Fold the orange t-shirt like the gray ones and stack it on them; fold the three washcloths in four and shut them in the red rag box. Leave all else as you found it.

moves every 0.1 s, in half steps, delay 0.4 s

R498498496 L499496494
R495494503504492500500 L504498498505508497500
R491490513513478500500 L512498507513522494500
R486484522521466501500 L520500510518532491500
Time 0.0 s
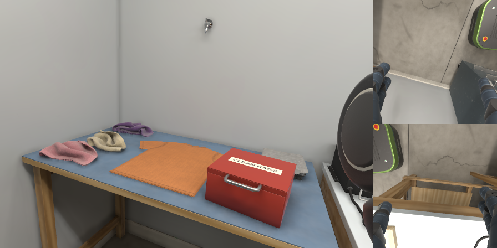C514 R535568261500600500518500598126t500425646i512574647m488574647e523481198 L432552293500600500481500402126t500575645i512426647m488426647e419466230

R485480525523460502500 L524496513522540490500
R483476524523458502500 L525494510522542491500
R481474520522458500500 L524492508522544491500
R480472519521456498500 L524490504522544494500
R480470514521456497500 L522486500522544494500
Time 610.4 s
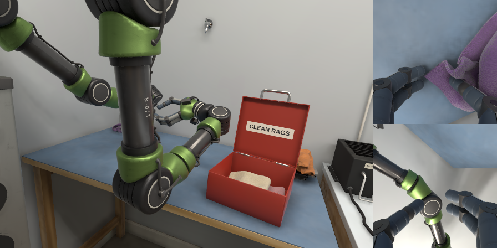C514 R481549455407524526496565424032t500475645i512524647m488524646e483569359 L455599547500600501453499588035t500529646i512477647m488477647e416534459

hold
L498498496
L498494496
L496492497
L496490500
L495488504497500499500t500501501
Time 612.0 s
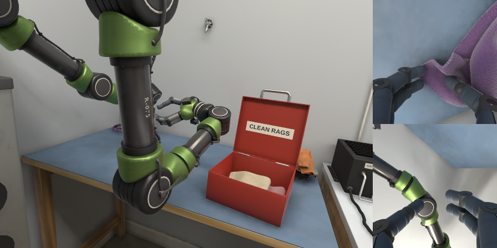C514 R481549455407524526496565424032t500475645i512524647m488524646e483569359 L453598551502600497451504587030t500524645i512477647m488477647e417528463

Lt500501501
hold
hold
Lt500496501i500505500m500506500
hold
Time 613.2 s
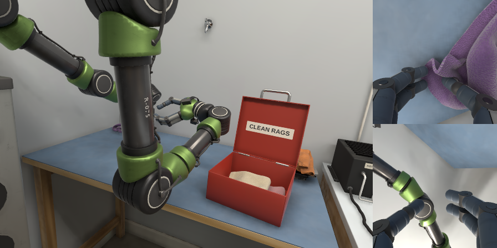C514 R481549455407524526496565424032t500475645i512524647m488524646e483569359 L453599552502600497451503587017t500518645i512483647m488483647e417527464

Lt500503502i500499501m500499501
Lt500505503i500497502m500497502
Lt500505503i500496502m500497502
Lt500505503m500497502
Li500496502m500497502
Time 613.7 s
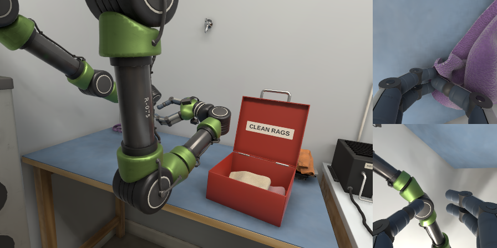C514 R481549455407524526496565424032t500475645i512524647m488524646e483569359 L453600551502600497451504587000t500505641i512493644m488494644e417527464

Lt500504502
Lm500497501
Lt500503502
hold
Lt500503502i500498501m500498501
L498506496
L498508496501500502500
L500508496m500499501
L504508494
L508508489
L513508485
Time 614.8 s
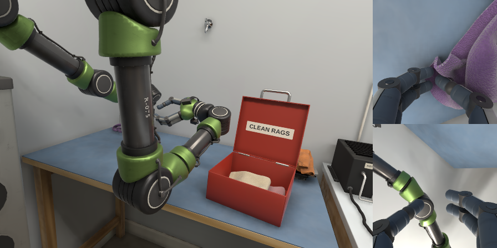C514 R481549455407524526496565424032t500475645i512524647m488524646e483569359 L453599551502600497451504587002t500509644i512489646m488490646e417526464

L516508479
L517508476
L517508472
L518508469
L517508467
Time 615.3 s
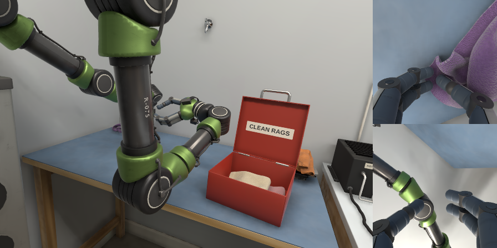C514 R480549455407524526496565424032t500475645i512524647m488524646e483569359 L455599550501600498451503587004t500511645i512489646m488491646e418527464

L516508465
L515508466
L515508466
L516508464
L516508464
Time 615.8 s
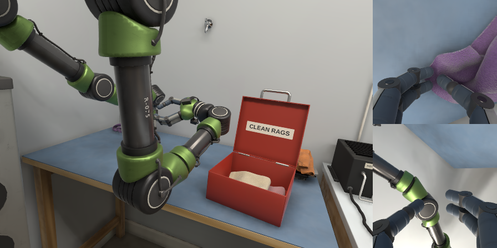C514 R481549455407524526496565424032t500475645i512524647m488524646e483569359 L459599546501600498451502587005t500512645i512489646m488490646e419531460

L515508462
L512508461
L514508460
L514508460
L512508461
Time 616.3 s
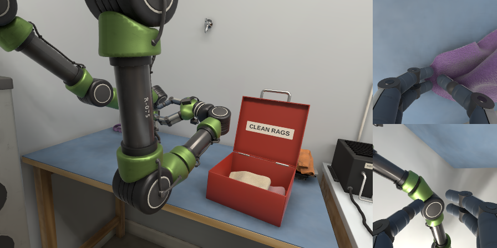C514 R481549455407524526496565424032t500475645i512524647m488524646e483569359 L462599540501600498451502587005t500512645i512489646m488490646e419535456

L511508459
L510508462
L508508467
L505508473
L504506480
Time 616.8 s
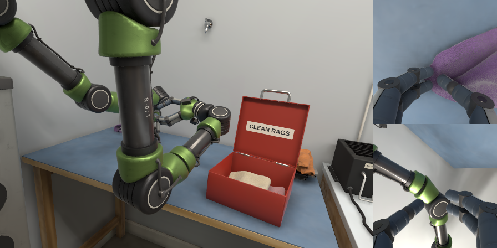C514 R481549455407524526496565424032t500475645i512524647m488524646e483569359 L465599533501600498451502587005t500512645i512489646m488490646e419540451

L500500487
L500492491
L499482494
L498474496
L499468498t500499500
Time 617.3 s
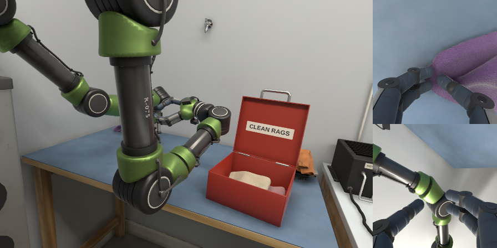C514 R481549455407524526496565424032t500475645i512524647m488524646e483569359 L466599529501600498451502587005t500512645i512489646m488490646e419542448

L499470498t500504500i500497500m500495500
hold
Lm500496500
hold
L497496499
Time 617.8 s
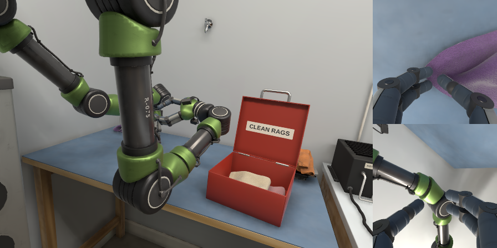C514 R481549455407524526496565424032t500475645i512524647m488524646e483569359 L466595528501600497451503587007t500513646i512488646m488489647e419542448

hold
hold
L497498499500494500500t500507500i500492500m500493500
L497498499500488500500t500509500i500491500m500491500
L497498499500482500500i500492500
L496498497500478500500
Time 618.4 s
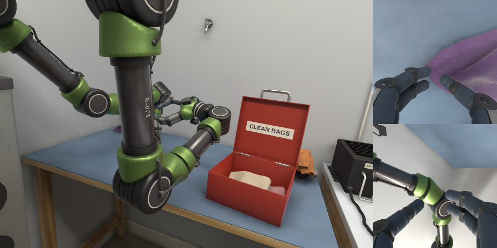C514 R481549455407524526496565424032t500475645i512524647m488524646e483569359 L467593528501600497451503587014t500516646i512486646m488485647e419542448

L495496498502474499500
L495496498502470499500
L496496500500468500500
L496496500500468500500
L496498500500466500500
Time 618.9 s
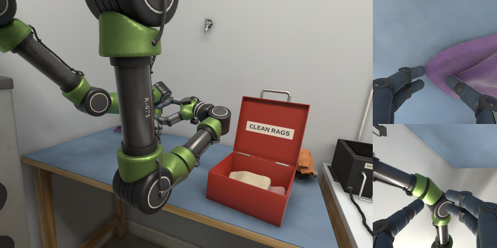C514 R481549455407524526496565424032t500475645i512524647m488524646e483569359 L466593528502600497443503582031t500525646i512477646m488476647e420541449

L494498501500466500500
L493498499501464502500
L493498499501464502500
L493500499500464500500
L493504499500464500500
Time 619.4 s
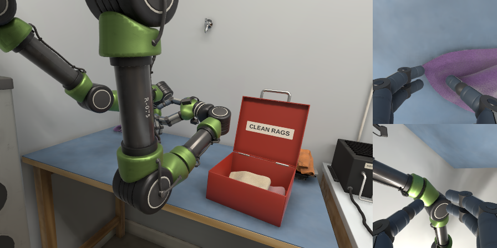C514 R481549455407524526496565424032t500475645i512524647m488524646e483569359 L466593529502600498426503567032t500525646i512476646m488476647e422537451

L492512497500466500500
L493516499500468500500
L493520499500474500500
L495520498500480500500
L496522497500488500500
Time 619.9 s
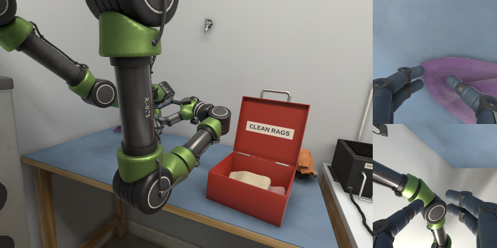C514 R481549455407524526496565424032t500475645i512524647m488524646e483569359 L465594529502600499412503547032t500525646i512476646m488476647e424533454

L496522497
L497516499
hold
hold
hold
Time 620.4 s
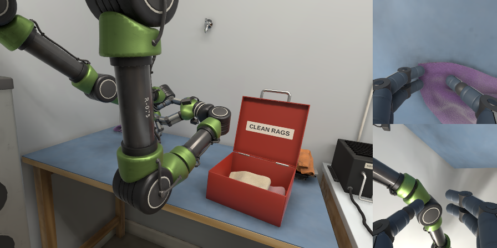C514 R481549455407524526496565424032t500475645i512524647m488524646e483569359 L464598529502600499406502533032t500525646i512476646m488476647e425529457

hold
Lt500495500i500504500m500505500
hold
Li500504500
Lt500495500i500504500m500505500
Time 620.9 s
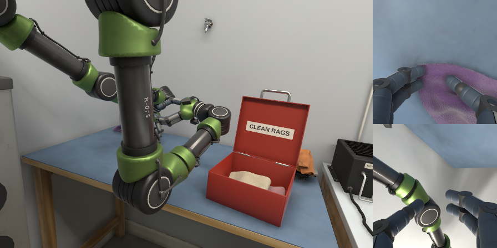C514 R481549455407524526496565424032t500475645i512524647m488524646e483569359 L464599529502600499405502532031t500525645i512476646m488476647e426528457

Li500504500m500505500
Lt500496500i500504500m500505500
Lt500496500i500504500m500505500
Lt500496500i500504500m500505500
Lt500496500i500504500m500505500
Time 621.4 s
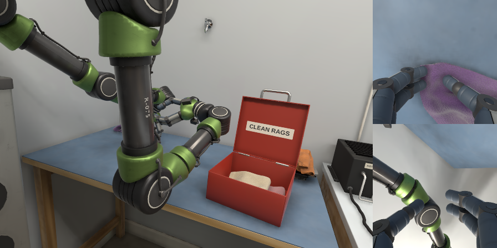C514 R481549455407524526496565424032t500475645i512524647m488524646e483569359 L464599529502600500405502532020t500519645i512482646m488482647e426528457

Lt500496500i500504500m500505500
Lt500496500i500504500m500505500
Lt500496500i500504500m500505500
Lt500496500i500504500m500505500
Lt500495500i500505500m500505500
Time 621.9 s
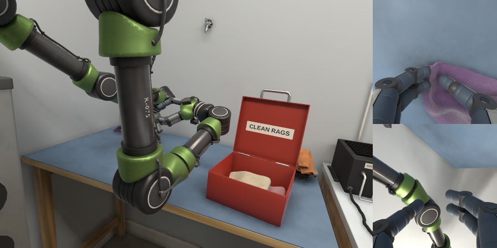C514 R481549455407524526496565424032t500475645i512524647m488524646e483569359 L464599529502600500405502532009t500514645i512487646m488489646e426528457

Lt500500499i500505500m500506500
Li500505500m500506500
Lt500500499i500506499m500507499
Lt500499500i500506499m500503499
Lt500500501i500506499m500501499
Li500506499
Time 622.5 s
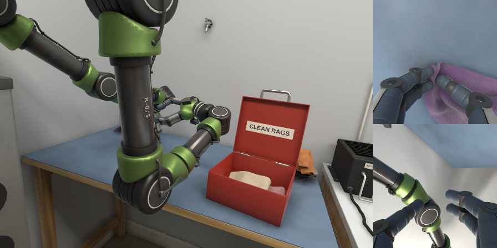C514 R481549455407524526496565424032t500475645i512524647m488524646e483569359 L464599529502600500405502532002t500512646i512491647m488493648e426528457

Lt500490496i500508496m500509496
Lt500481490i500515492m500517492
Lt500474486i500520489m500522489
Lt500475486i500520489
hold
hold
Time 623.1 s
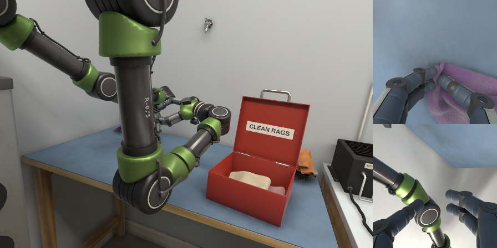C514 R481549455407524526496565424032t500475645i512524647m488524646e483569359 L464599529502600499405503532000t500513645i512495647m488497646e426528457

hold
L496496495501502502500
L495486494502504504500
L494478492501508506500
L494470492501510506500
L493464490503512507500
L490462489503512507500
L489462487501514511500
L488462488496518515500
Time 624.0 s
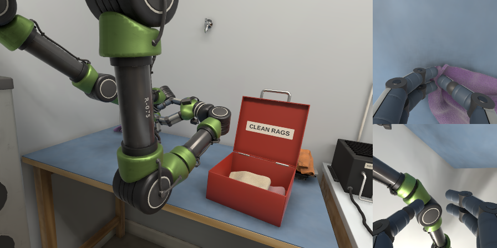C514 R481549455407524526496565424032t500475645i512524647m488524646e483570359 L464597529500600500406500535000t500512645i512496646m488498646e425530456

L482464486493522517500
L480462485490524520500
L474462484490526520500
L472462480489528523500
L470462479489528523500
